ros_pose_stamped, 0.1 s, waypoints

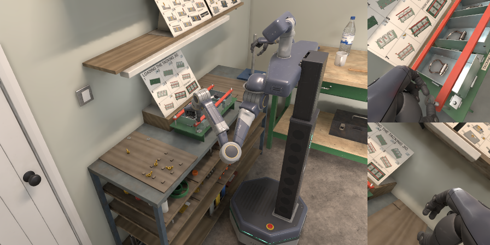R 331 -429 308, 47 12 -88, 85 23 48, 30, tips 15 24 125, 24 69 125, 6 69 125, -10 40 66, -21 40 59. L 392 277 160, 0 0 -100, -86 51 0, 8, tips 18 -30 107, 18 -62 108, 7 -45 62, -10 -43 56, -22 -42 51. Base. Camera -314 1350 1038, 49 -66 -57, -83 -55 -7
right_pose: {position: {x: 0.3310, y: -0.4285, z: 0.3083}, orientation: {x: 0.590, y: 0.768, z: 0.198, w: 0.152}}
right_gripper: {position: 0.0301}
right_thumb: {thumb_x: 0.0154, thumb_y: 0.0241, thumb_z: 0.1247}
right_index: {index_x: 0.0240, index_y: 0.0690, index_z: 0.1255}
right_middle: {middle_x: 0.0063, middle_y: 0.0693, middle_z: 0.1248}
right_ring: {ring_x: -0.0097, ring_y: 0.0404, ring_z: 0.0658}
right_little: {little_x: -0.0211, little_y: 0.0395, little_z: 0.0594}
left_pose: {position: {x: 0.3918, y: 0.2772, z: 0.1602}, orientation: {x: -0.497, y: 0.868, z: 0.001, w: 0.000}}
left_gripper: {position: 0.0083}
left_thumb: {thumb_x: 0.0177, thumb_y: -0.0301, thumb_z: 0.1070}
left_index: {index_x: 0.0178, index_y: -0.0620, index_z: 0.1084}
left_middle: {middle_x: 0.0066, middle_y: -0.0447, middle_z: 0.0625}
left_ring: {ring_x: -0.0105, ring_y: -0.0426, ring_z: 0.0557}
left_little: {little_x: -0.0222, little_y: -0.0419, little_z: 0.0506}
base: {forward: 0.0000, left: 0.0000, turn_left: 0.000}

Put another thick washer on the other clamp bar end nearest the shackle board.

right_pose: {position: {x: 0.3305, y: -0.4285, z: 0.3084}, orientation: {x: 0.590, y: 0.768, z: 0.198, w: 0.152}}
right_gripper: {position: 0.0302}
right_thumb: {thumb_x: 0.0154, thumb_y: 0.0235, thumb_z: 0.1245}
right_index: {index_x: 0.0240, index_y: 0.0682, index_z: 0.1255}
right_middle: {middle_x: 0.0063, middle_y: 0.0692, middle_z: 0.1248}
right_ring: {ring_x: -0.0097, ring_y: 0.0404, ring_z: 0.0654}
right_little: {little_x: -0.0208, little_y: 0.0396, little_z: 0.0595}
left_pose: {position: {x: 0.3908, y: 0.2770, z: 0.1548}, orientation: {x: -0.497, y: 0.868, z: 0.001, w: 0.000}}
left_gripper: {position: 0.0000}
left_thumb: {thumb_x: 0.0180, thumb_y: -0.0378, thumb_z: 0.1028}
left_index: {index_x: 0.0198, index_y: -0.0529, index_z: 0.1041}
left_middle: {middle_x: 0.0066, middle_y: -0.0448, middle_z: 0.0624}
left_ring: {ring_x: -0.0098, ring_y: -0.0421, ring_z: 0.0564}
left_little: {little_x: -0.0218, little_y: -0.0419, little_z: 0.0505}
base: {forward: 0.0000, left: -0.0003, turn_left: 0.000}
